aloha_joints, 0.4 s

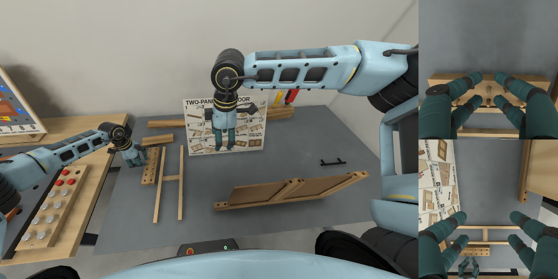R joints 115 32 -104 109 -70 83 72, 417 -77 305, 0 0 -100, -100 -1 0, 56, tips 19 -36 131, 19 36 131, -19 36 131, -19 -36 131. L joints 69 51 -92 79 -94 67 28, 511 290 56, -1 -12 -99, 100 1 -1, 14, tips 19 15 131, 19 -15 131, -19 -16 131, -19 16 131. Torso joints 769. Base. Camera 130 -7 663, 62 -7 -78, -10 -99 0
[1.205, 0.896, -1.605, 1.384, -1.634, 1.163, 0.491, 0.13, 0.019, 0.015, 0.131, 0.019, -0.015, 0.131, -0.019, -0.016, 0.131, -0.019, 0.016, 0.131, 2.001, 0.564, -1.820, 1.894, -1.230, 1.447, 1.250, 0.50, 0.019, -0.036, 0.131, 0.019, 0.036, 0.131, -0.019, 0.036, 0.131, -0.019, -0.036, 0.131, 0.769, 0.000, 0.000, 0.000]

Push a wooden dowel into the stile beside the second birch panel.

[1.170, 0.857, -1.615, 1.326, -1.650, 1.120, 0.470, 0.13, 0.019, 0.015, 0.131, 0.019, -0.015, 0.131, -0.019, -0.016, 0.131, -0.019, 0.016, 0.131, 2.001, 0.564, -1.820, 1.895, -1.230, 1.447, 1.250, 0.50, 0.019, -0.036, 0.131, 0.019, 0.036, 0.131, -0.019, 0.036, 0.131, -0.019, -0.036, 0.131, 0.769, 0.000, 0.000, 0.000]
